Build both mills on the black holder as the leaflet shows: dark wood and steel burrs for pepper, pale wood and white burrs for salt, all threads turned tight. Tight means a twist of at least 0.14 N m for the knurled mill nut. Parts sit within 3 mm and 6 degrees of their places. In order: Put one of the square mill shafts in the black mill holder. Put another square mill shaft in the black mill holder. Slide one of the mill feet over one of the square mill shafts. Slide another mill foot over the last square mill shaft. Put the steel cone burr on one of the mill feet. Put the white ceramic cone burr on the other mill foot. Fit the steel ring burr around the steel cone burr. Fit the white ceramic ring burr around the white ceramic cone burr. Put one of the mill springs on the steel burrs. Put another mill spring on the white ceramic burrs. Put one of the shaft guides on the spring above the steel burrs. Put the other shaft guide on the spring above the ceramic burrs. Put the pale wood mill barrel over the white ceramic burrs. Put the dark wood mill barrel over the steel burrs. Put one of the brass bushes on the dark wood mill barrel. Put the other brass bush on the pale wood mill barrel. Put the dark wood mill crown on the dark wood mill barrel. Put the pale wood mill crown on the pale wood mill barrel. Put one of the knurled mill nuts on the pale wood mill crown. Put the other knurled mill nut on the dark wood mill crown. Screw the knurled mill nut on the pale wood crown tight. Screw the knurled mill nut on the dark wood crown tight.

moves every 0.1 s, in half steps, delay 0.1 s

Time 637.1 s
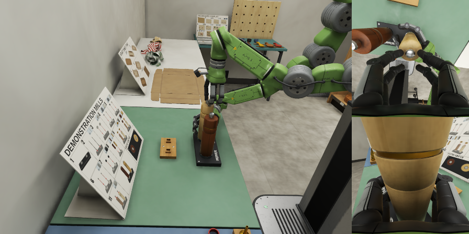C531 R531644463455511411411500545024t518480646i518520647m482520647r482480647e627600515 L541613475500600500476500597027t519521647i518478646m482480646r482521646e607575443

L491498513500380500500e489482507
L489496509500380500500
L487498505500380500500
L484496502502382502500
L485498496500382502500
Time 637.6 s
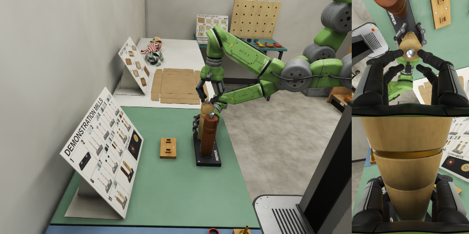C531 R531644463455511411411500545024t518480646i518520647m482520647r482480647e627600515 L537613478500600500403500525027t519521647i518478646m482479646r482522646e605569445

L485496492500380502500
L487498489500380500500
Re494496501 L489498487502380500500e489488495
L492498485502380500500
L496498482500382500500
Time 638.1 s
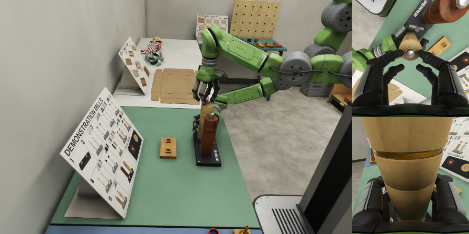C531 R531644463455511411411500545024t518480646i518520647m482520647r482480647e627599515 L533613476500600500433500426027t519521647i518478646m482479646r482522646e602564445

L500498480500382500500
L502498480500380500500
L506498479500380500500
Re494496501 L510498481500380500500e507504489
L514498482500380500500
